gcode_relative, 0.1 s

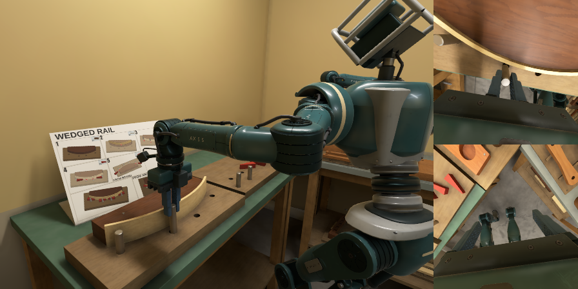R 391 -144 251, 0 0 -100, 0 -100 0, 110. L 78 632 107, 0 0 -100, 56 -83 0, 18. Base. Camera -487 716 437, 91 -33 -26, -34 -94 2

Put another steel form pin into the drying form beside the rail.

T2 G91 G1 X0.0 Y0.0 Z0.0 A0.0 B0.0 C0.0 S0.3
